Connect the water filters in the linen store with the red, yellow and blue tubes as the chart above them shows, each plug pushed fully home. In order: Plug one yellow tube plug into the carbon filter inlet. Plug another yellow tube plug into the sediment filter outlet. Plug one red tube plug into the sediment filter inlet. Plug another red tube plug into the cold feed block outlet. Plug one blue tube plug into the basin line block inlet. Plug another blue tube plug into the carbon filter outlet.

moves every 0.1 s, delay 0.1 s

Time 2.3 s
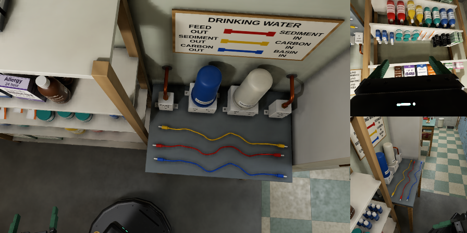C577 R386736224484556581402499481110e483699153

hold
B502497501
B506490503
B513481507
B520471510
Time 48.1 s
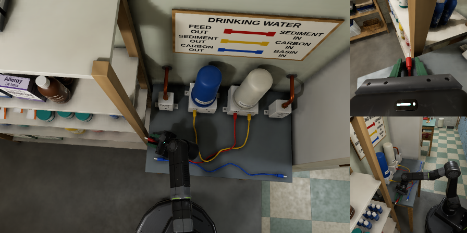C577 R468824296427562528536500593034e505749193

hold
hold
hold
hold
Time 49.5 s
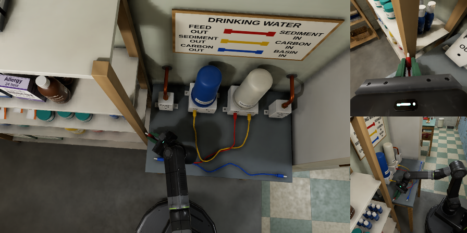C577 R469812299436562545557500582014e505747185

R507480508500518500500
R508480508500518500500
R509481509500518500500
R512484511500518500500
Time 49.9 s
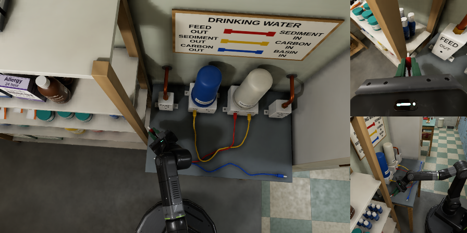C577 R473803303452562562579501561014e504745176

R514488513501519500500
R516497514501519500500
R516506514500518500500
R514512512500518500500
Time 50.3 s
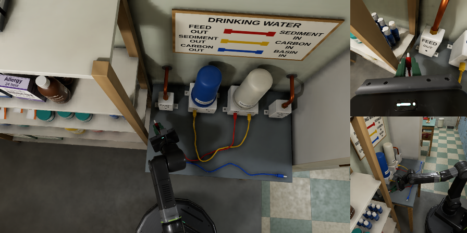C577 R479801310470562572593500537014e503745177

R512516509500518500500
R510518507500518500500
R509519507500519500500
R508518505501518500500
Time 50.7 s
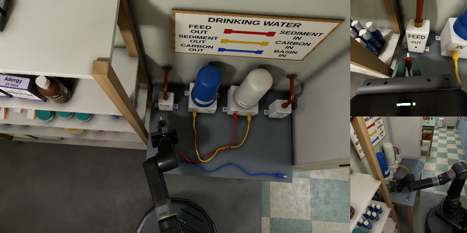C577 R483808313488563577599500515014e502746179

R506518504501516500500
R505515503501511500500
R503512503500506500500
R502506501500503500500
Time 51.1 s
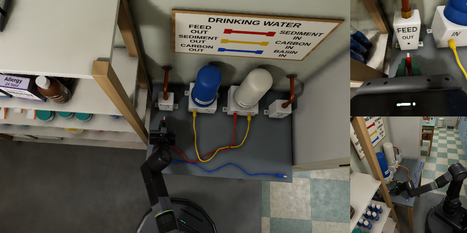C577 R485815315504562578600500495014e499747185

hold
hold
hold
R502499507
R502498515
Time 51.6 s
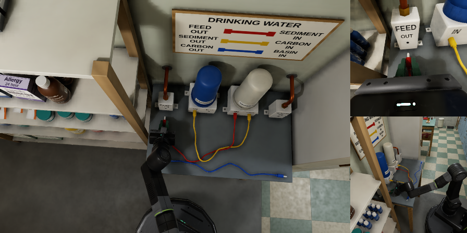C577 R485816315506562578600500493014e499747186

R502498520
R502498520
R503499517
R502499513
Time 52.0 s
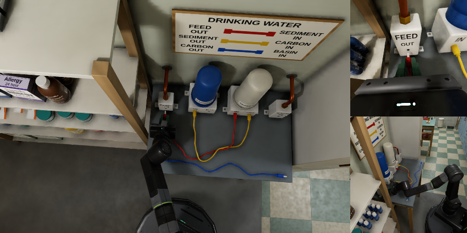C577 R486816323505562578600500493014e497749193

R502499510
R501499511
R501499512
R501499511
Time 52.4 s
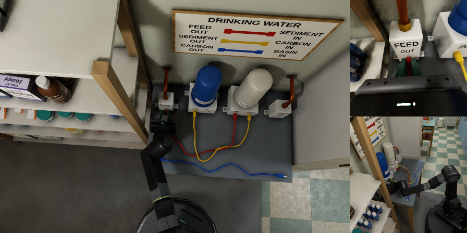C577 R487816328506563578600500493014e496751197

R501500510
R501500506
R501500501
R500500497
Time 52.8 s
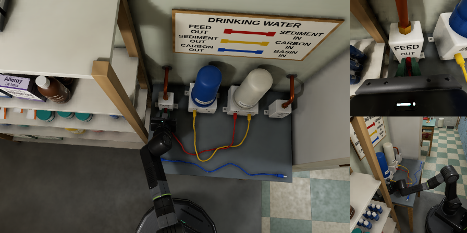C577 R487816329506563577600500493014e496751198

R500499496
hold
hold
R501499497500500500520
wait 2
